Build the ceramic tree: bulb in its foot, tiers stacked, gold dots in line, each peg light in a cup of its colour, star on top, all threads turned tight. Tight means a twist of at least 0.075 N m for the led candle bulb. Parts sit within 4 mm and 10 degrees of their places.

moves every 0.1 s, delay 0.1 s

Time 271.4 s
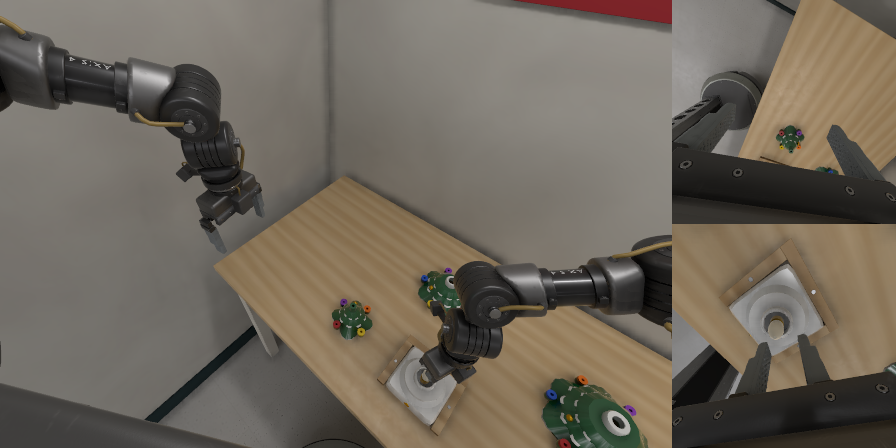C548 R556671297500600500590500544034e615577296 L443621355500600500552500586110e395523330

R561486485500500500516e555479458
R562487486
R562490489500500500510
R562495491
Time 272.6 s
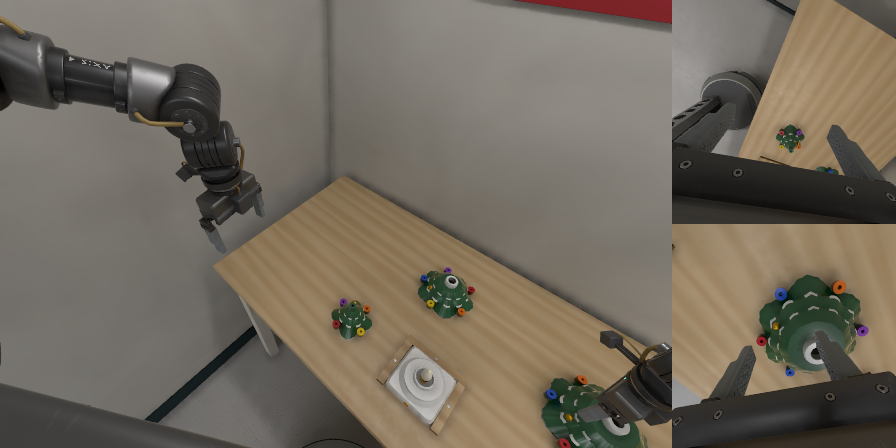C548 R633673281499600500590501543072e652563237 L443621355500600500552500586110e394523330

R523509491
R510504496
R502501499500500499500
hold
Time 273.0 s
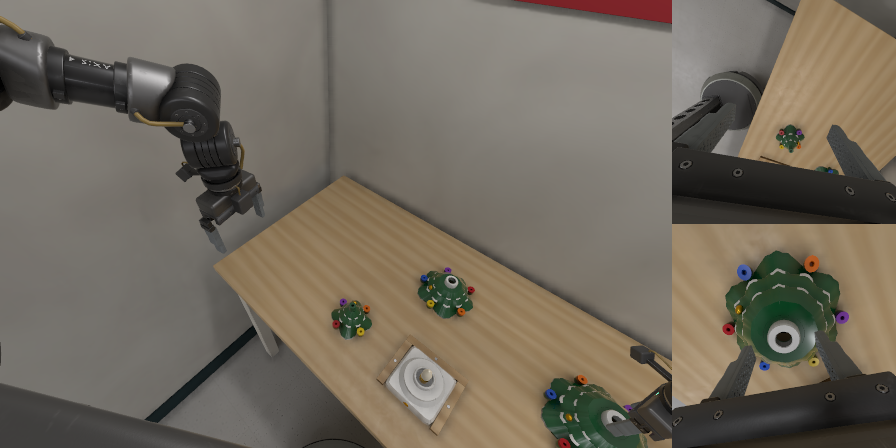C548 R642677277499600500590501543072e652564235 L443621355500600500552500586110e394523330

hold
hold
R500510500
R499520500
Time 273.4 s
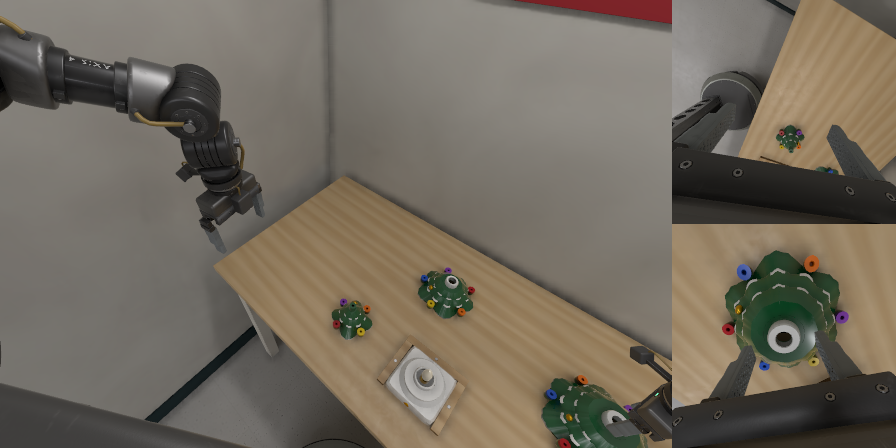C548 R642677277500600500590500543072e653564236 L443621355500600500552500586110e394523330

R499519500
R500512500
R500505500
hold
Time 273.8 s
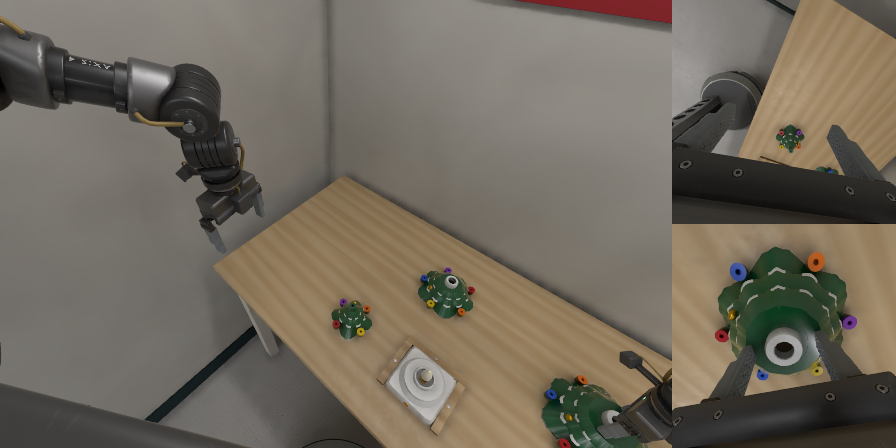C548 R642684277500600500590500543072e651567238 L443621355500600500552500586110e394523330

hold
R500500500500500500460
hold
hold
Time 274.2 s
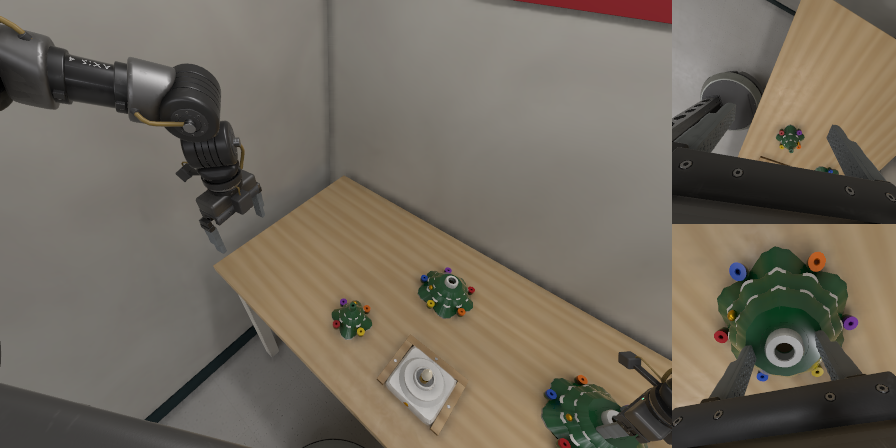C548 R642684277500600500590500543059e652568238 L443621355500600500552500586110e394523330

hold
hold
hold
R500493499
R500482499
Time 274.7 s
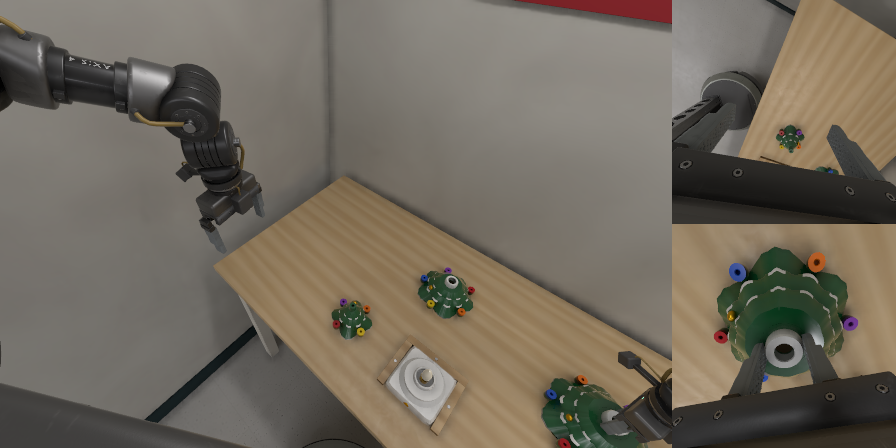C548 R641684277500600500590500543043e652567238 L443621355500600500552500586110e394523330

R500479501
R499487501
R498493499
R499496500
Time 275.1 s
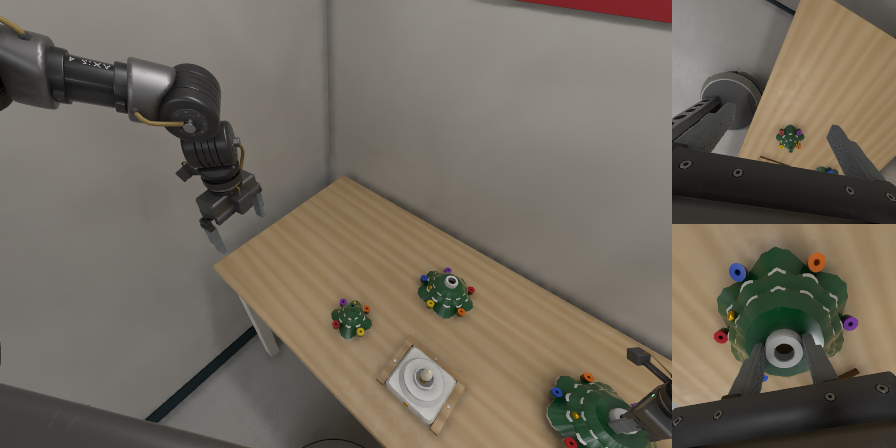C548 R641679277500600500590500543043e652565235 L443621355500600500552500586110e394523330

hold
hold
R487491503500497499500
R472482506500493499500
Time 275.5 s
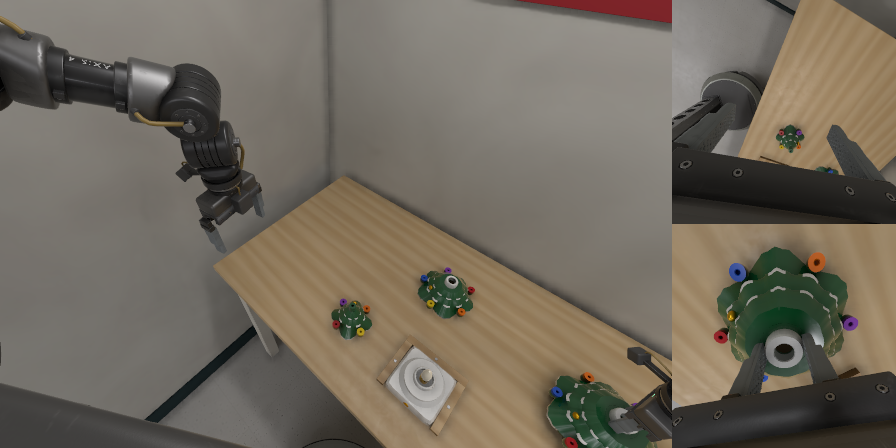C548 R641678277500600500590500544043e652564235 L443621355500600500552500586110e394523330

R457475510501489500500e498493514
R449471512500486501500
R446469513500483501500
R447469512500483500500
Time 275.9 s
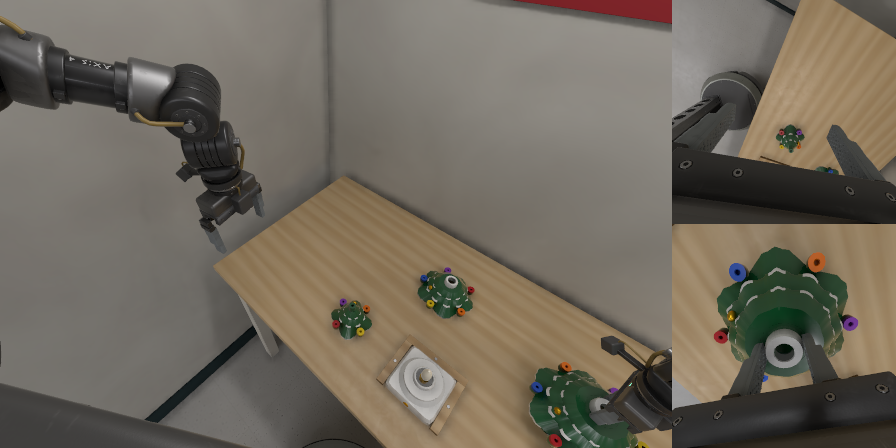C548 R623668282500600500581500559043e651562243 L443621355500600500552500586110e394523330

R448470511500482500500
R449471511500482501500
R448474510500482501500e481492548
R447477511500482500500e477491554
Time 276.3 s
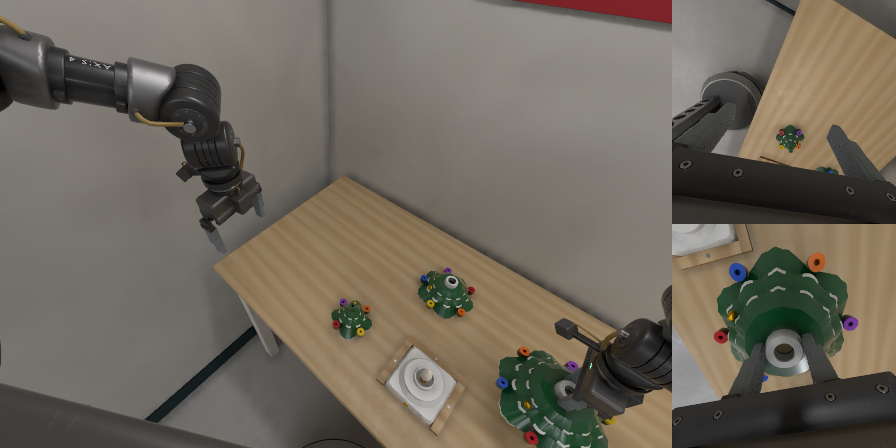C548 R600656286500600500562500578043e645559261 L443621355500600500552500586110e394523330

R445483512500482500500e468490560
R443488513500482500500e459487564
R442494514500482500500e452492562
R441499515500483500500e447501556
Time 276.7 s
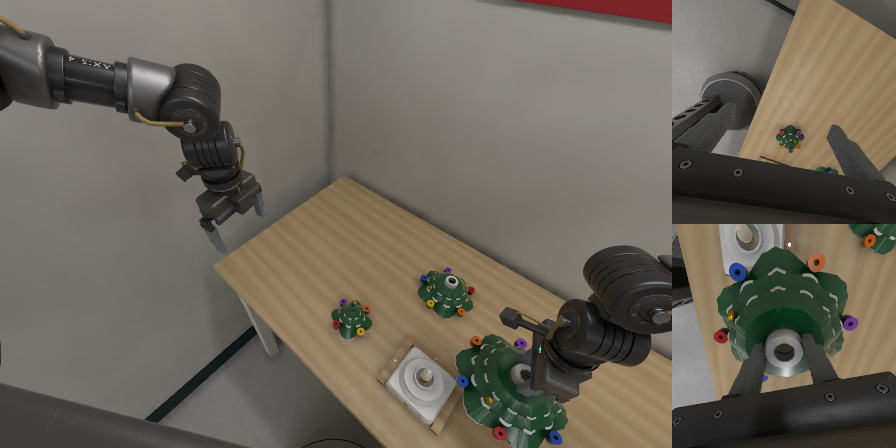C548 R577650291501600500539499592043e628556288 L443621355500600500552500586110e394523330

R442504515500484501500e445506547
R445507514500486501500e446507539
R456507511500489500500e452503530
R468508508500493500500e465505519
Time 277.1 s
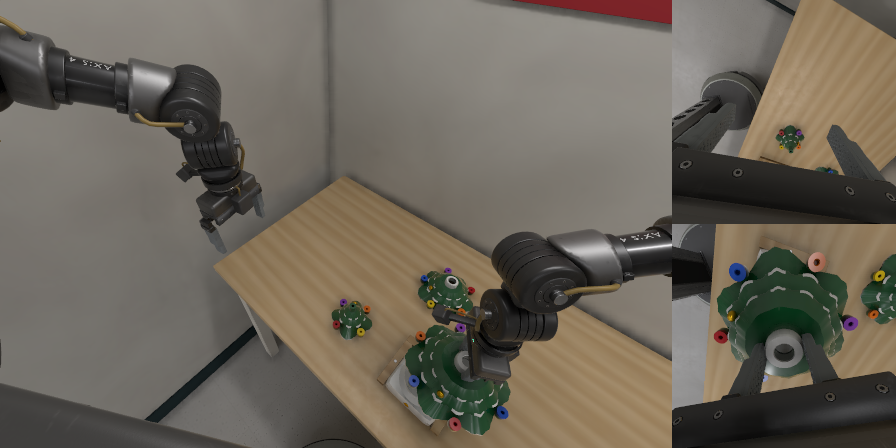C548 R553653298500600500517500599043e605559305 L443621355500600500552500586110e394523330

R484515505501496500500e483512508
R496524501e495521500
R502526499e501521497
R502523499e500520496
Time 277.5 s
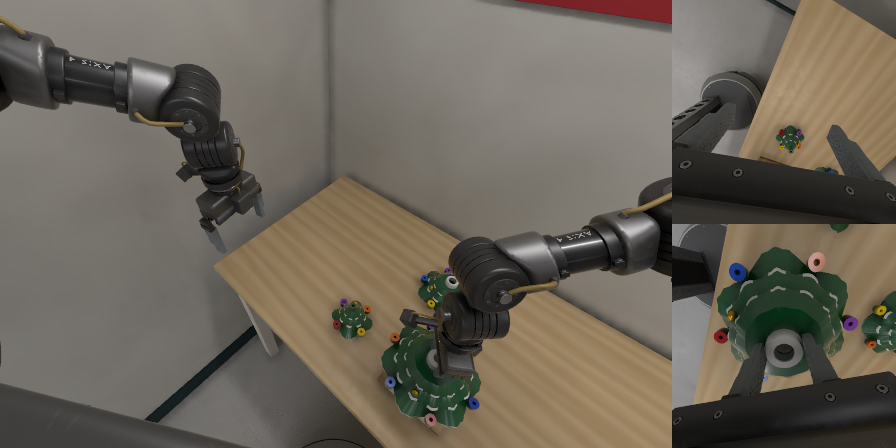C548 R547661300500600501511499599043e600566307 L443621355500600500552500586110e394523330

R500519499e500516497
R500516499e500513497
R500512500e501508498
R500509500e501507498
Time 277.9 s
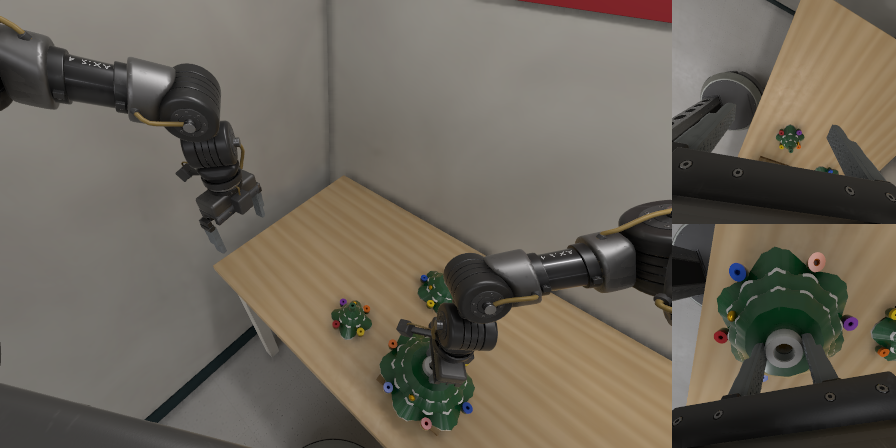C548 R547670299500600501511499599043e600573305 L443621355500600500552500586110e394523330

R500507500e499506499
R500506500e499505499
R500503499e500503499
R500502499e500503499
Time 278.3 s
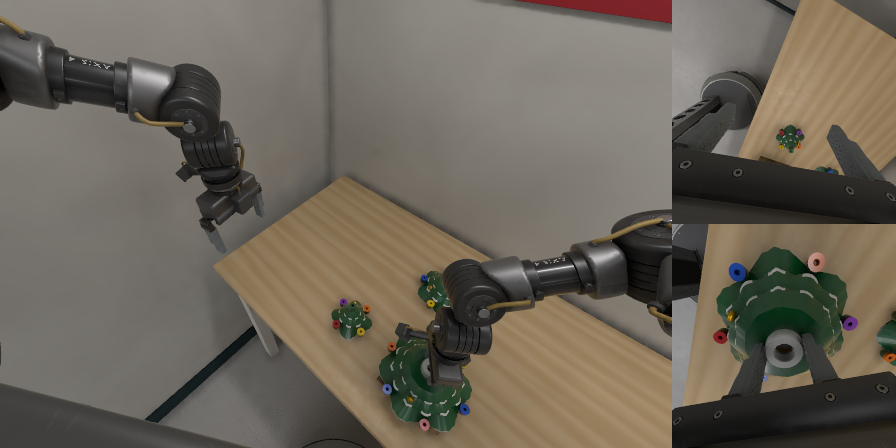C548 R547673300500600500512500599043e600575305 L443621355500600500552500586110e394523330

Re500501500
hold
hold
R500504499500500500523
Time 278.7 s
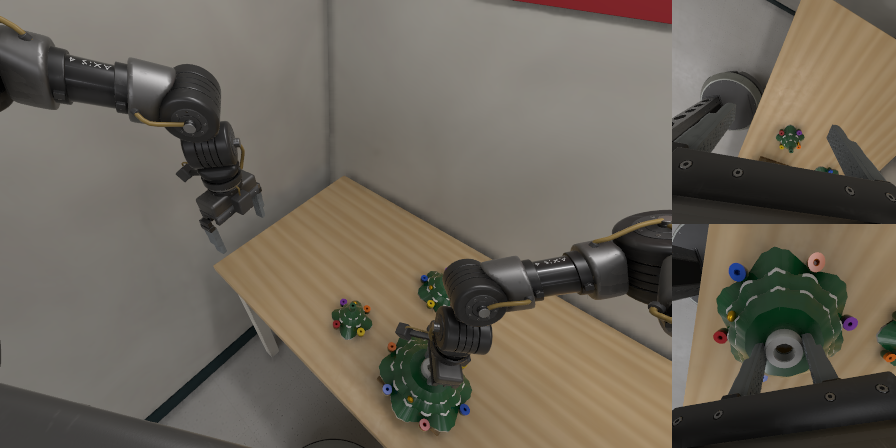C548 R547673300500600500512500599043e600575305 L443621355500600500552500586110e394523330

hold
hold
hold
hold
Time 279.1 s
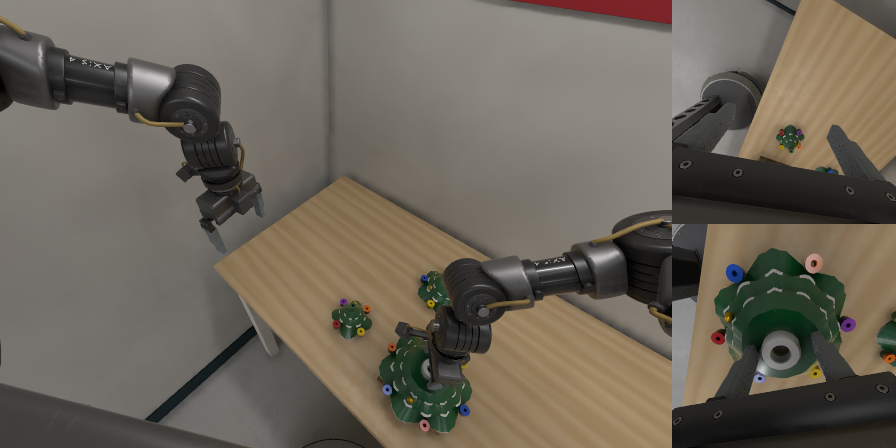C548 R547673300500600500512500599066e600575305 L443621355500600500552500586110e394523330

hold
R500501498
R500489498
R501475500
R506472510
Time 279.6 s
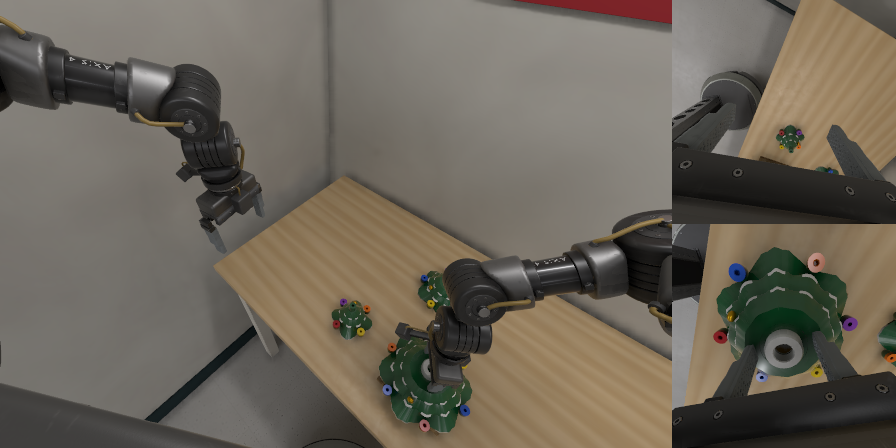C548 R547670300500600500512500599066e600571306 L443621355500600500552500586110e394523330

R511478520
R518483533
R524486545e515478495
R526494551e511484496
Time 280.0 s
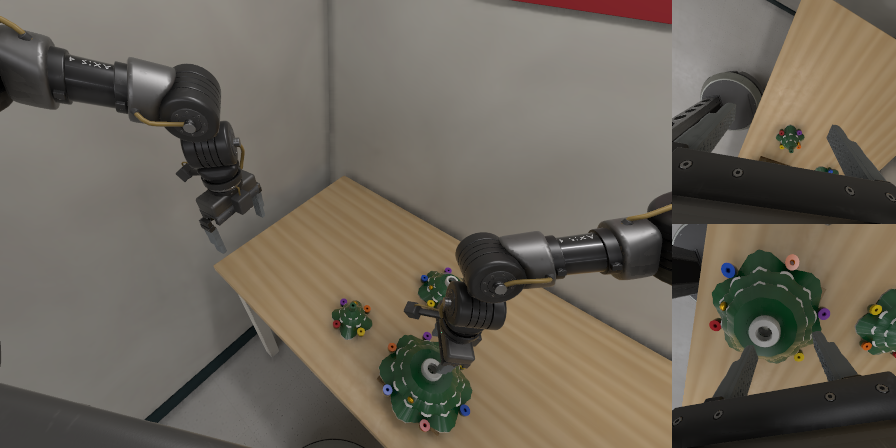C548 R553661311500600500512500599066e607562305 L443621355500600500552500586110e394523330

R525503552500500500497e503494499
R524511552e498501501
R523517551
R523522550
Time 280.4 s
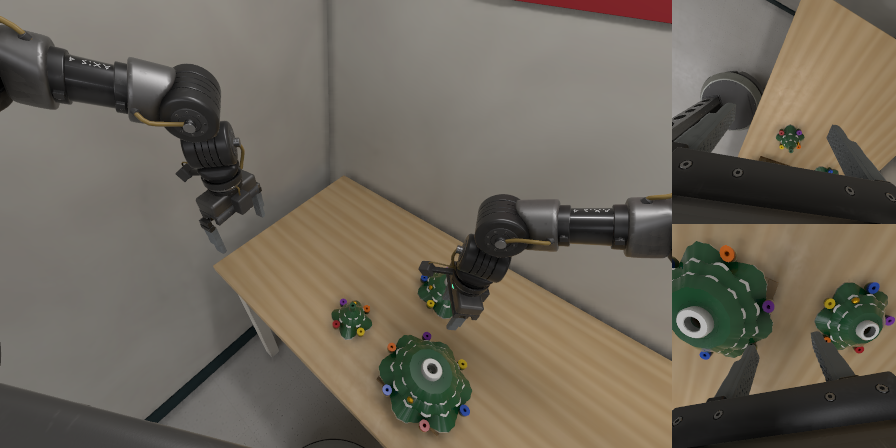C548 R563663333500600500511500599063e605562305 L443621355500600500552500586110e394523330

R524523549
R524525547
R523525544
R518521535
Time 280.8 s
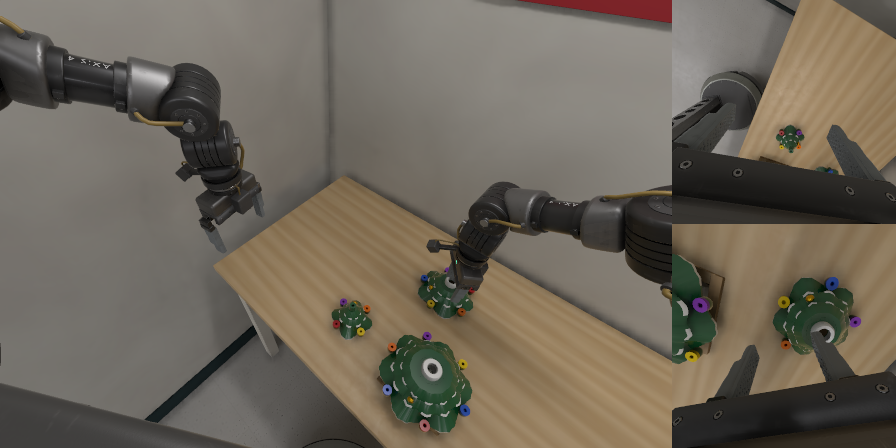C548 R574673354500600499511501599063e594570309 L443620355500600500552500586110e394523330

R512516525
R505509513
hold
hold
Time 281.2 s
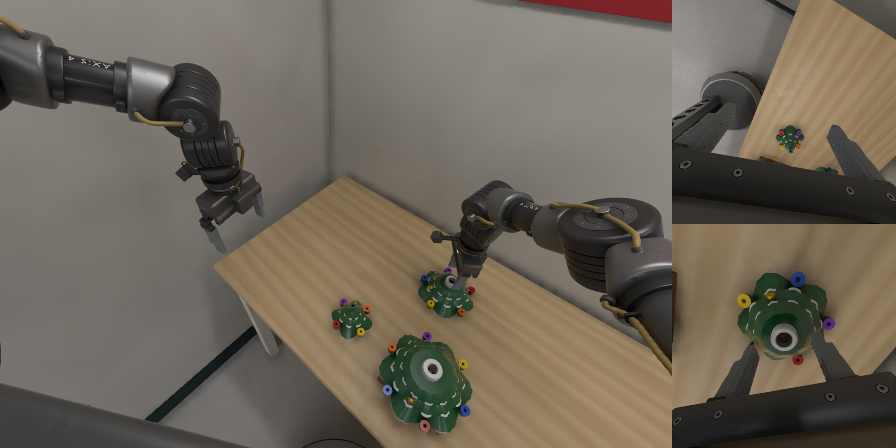C548 R578678363500600500511500599063e585576311 L443621355500600500552500586110e394523330

hold
hold
R500500500
R500506500
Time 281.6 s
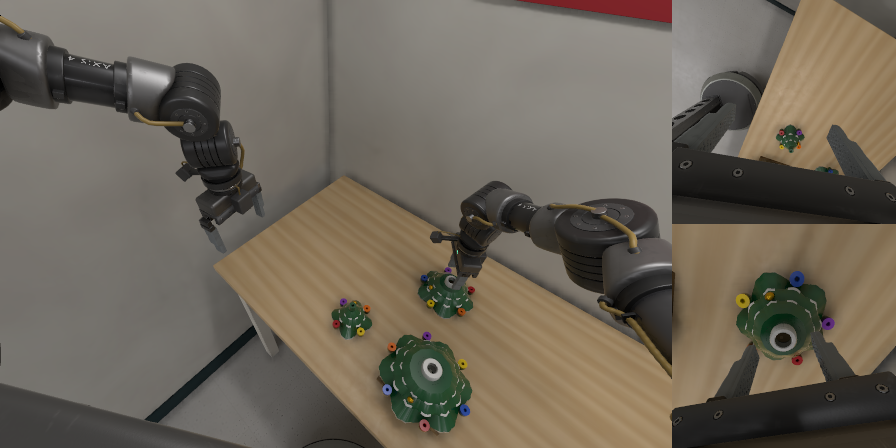C548 R578679363500600500511500599063e585576311 L443620355500600500552500586110e394523330

R501516499
R501520498
R501515499
R500508500
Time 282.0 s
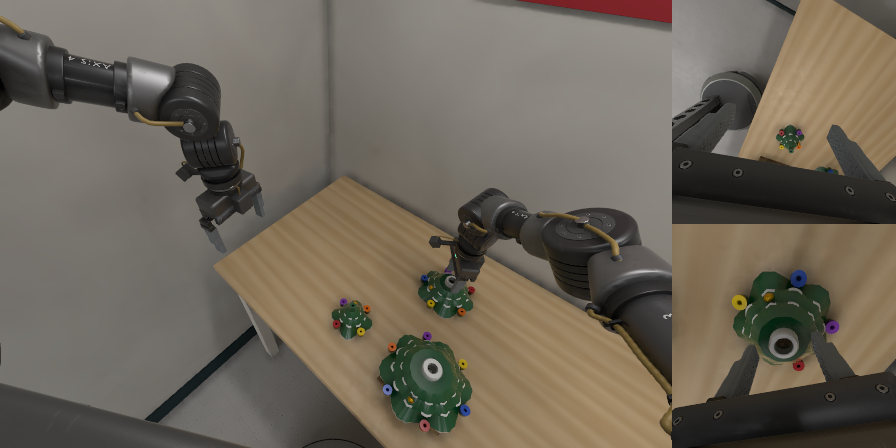C548 R579685363500600500511500599063e580582310 L443621355500600500552500586110e394523330

R500504500
hold
hold
R500499500500501500461
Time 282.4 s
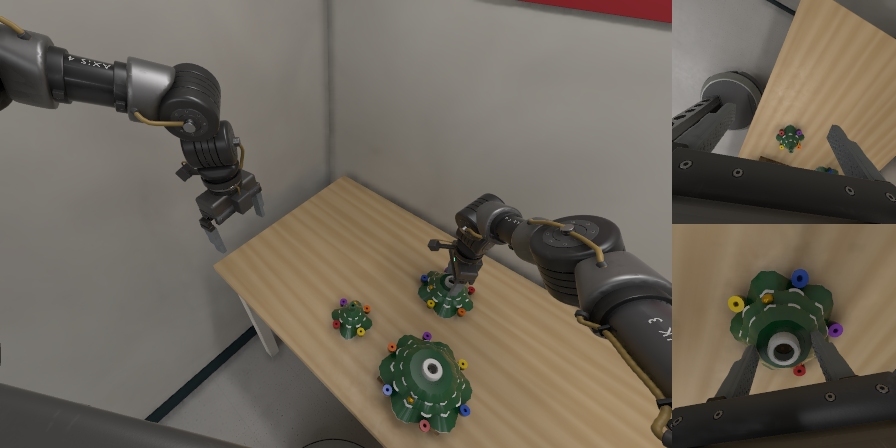C548 R579686363500600500511500599063e579583310 L443621355500600500552500586110e394523330

hold
R501500500500500500500
hold
R500500500
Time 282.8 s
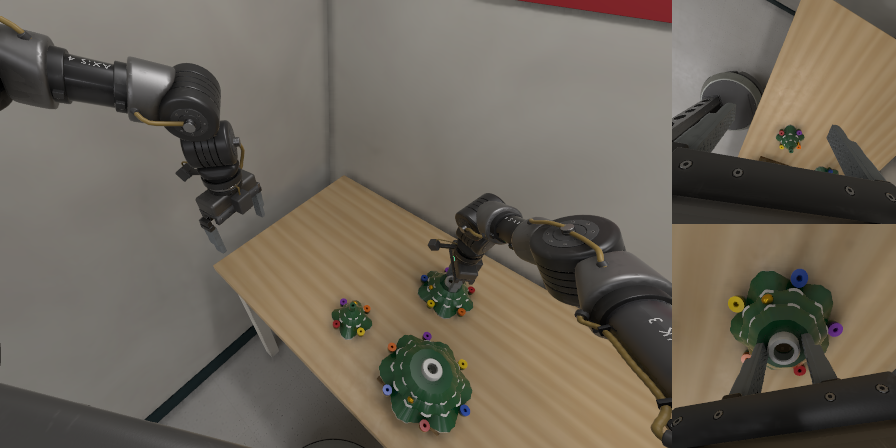C548 R579686363500600500512500599035e579583310 L443621355500600500552500586110e394523330

hold
R500494500
R500482500
R500478500
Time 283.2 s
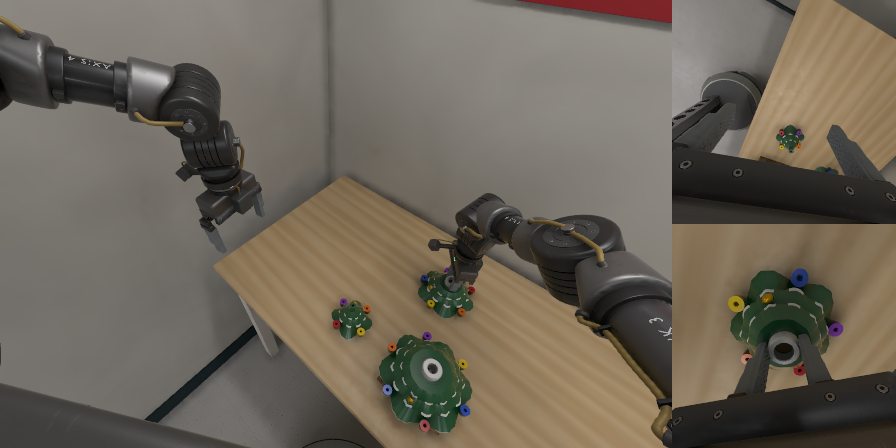C548 R579685363500600500512500599035e582580310 L443621355500600500552500586110e394523330

R500486499
hold
hold
hold
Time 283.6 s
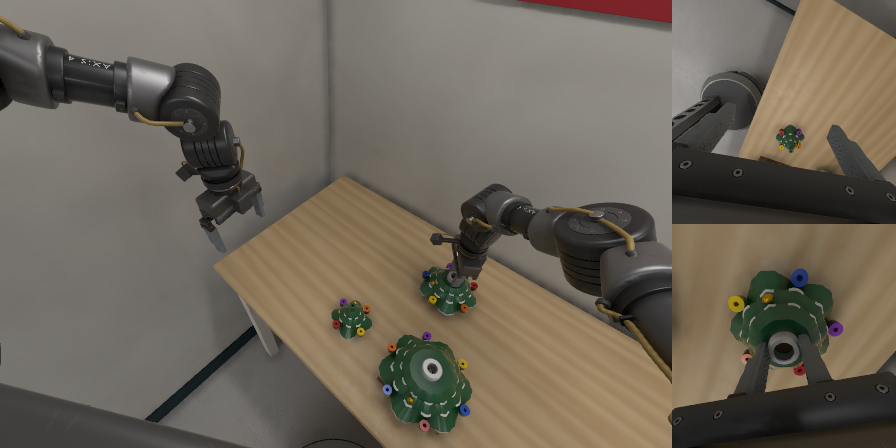C548 R579680363500600500512500599035e584577311 L443620355500600500552500586110e394523330

R497487490500496500500e519482499
R493472479500492500500e536467496
R488458470500488501500e542459493
R482452463500485501500e537457491
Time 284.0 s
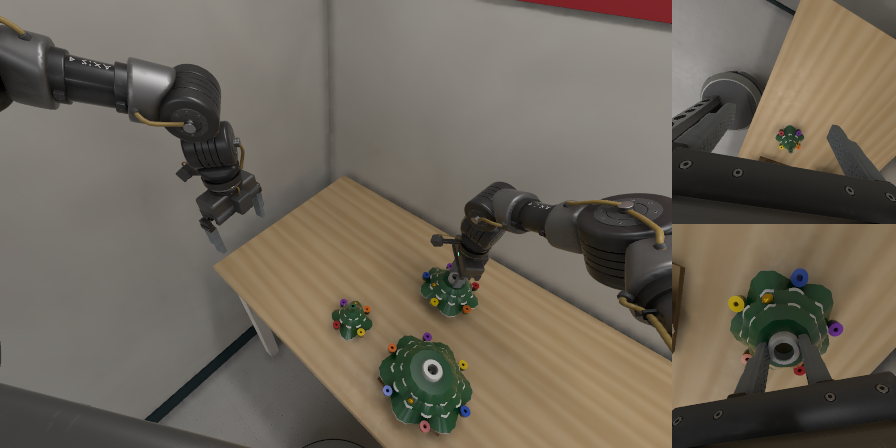C548 R577673357500600500504500600035e597566308 L443621355500600500552500586110e394523330

R477450462500483500500
R472453461499481500500
R468462459499481500500
R468470455499481500500
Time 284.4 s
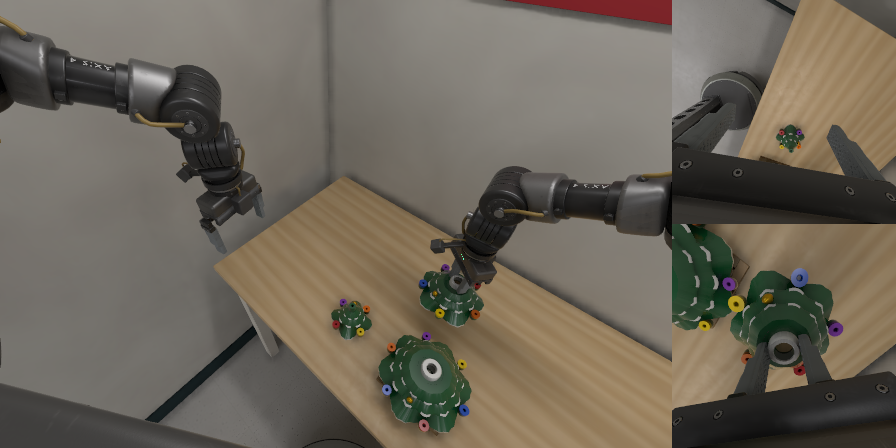C548 R566654341500600501478499598035e605551306 L443621355500600500552500586110e394523330

R469481449499481500500e500484500
R471489443499481500500e496491502
R474497440499482500500e493500504
R477501441499483501500e490505505
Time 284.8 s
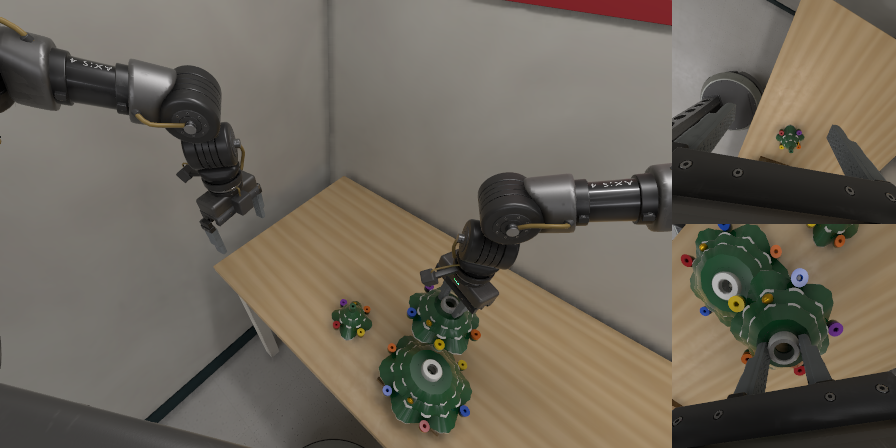C548 R554647319500600501452500588035e604547306 L443621355500600500552500586110e394523330

R483503451499487501500e488507506
R489506464499492500500e487509507
R494510481500496500500e492510504
R499513493
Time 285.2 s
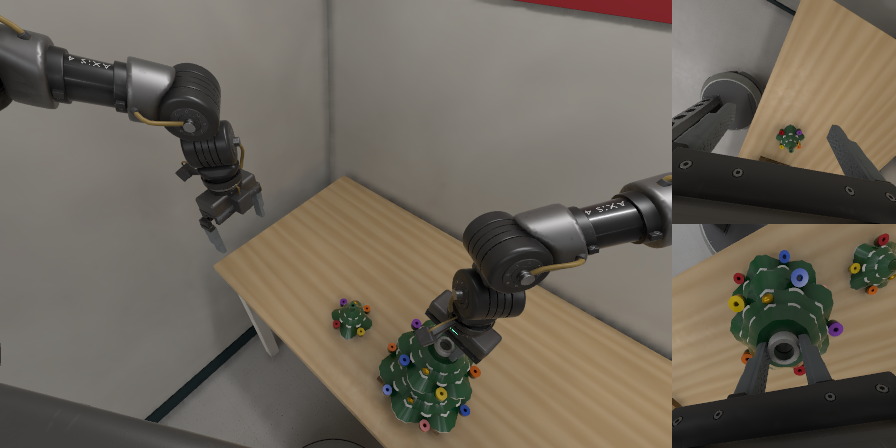C548 R547649300500600500438500579035e600551309 L443621355500600500552500586110e394523330

R501513500
R501512500
R500511500
R499510500
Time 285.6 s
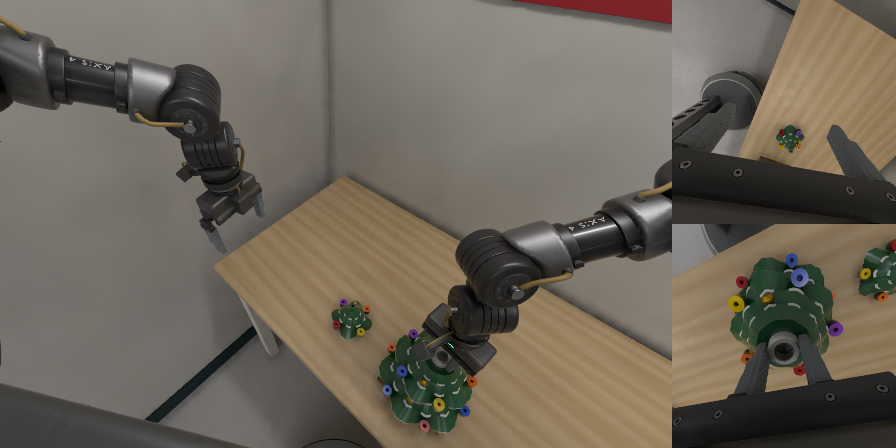C548 R547655300500600500438500578035e599556308 L443621355500600500552500586110e394523330

R499508500
R499506500
R500503500
hold
